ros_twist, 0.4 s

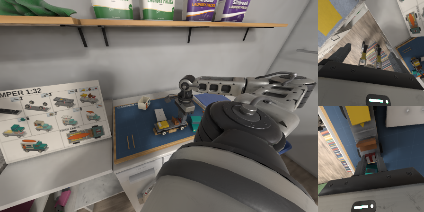R 209 -503 70, 0 0 -100, 78 -62 0, 28. L 457 102 344, 0 0 -100, 0 -100 0, 110. Base. Head -58 36. Camera 86 -74 469, 43 -69 -59, -85 -53 0

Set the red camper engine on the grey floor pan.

right_twist: {linear: {x: 0.000, y: 0.000, z: 0.001}, angular: {x: 0.00, y: 0.00, z: 0.00}}
right_gripper: {position: 0.040}
left_twist: {linear: {x: 0.000, y: 0.000, z: 0.000}, angular: {x: 0.00, y: 0.00, z: 0.00}}
left_gripper: {position: 0.110}
cmd_vel: {linear: {x: 0.000, y: 0.000}, angular: {z: 0.000}}
head: {pan: 0.00, tilt: 0.00}
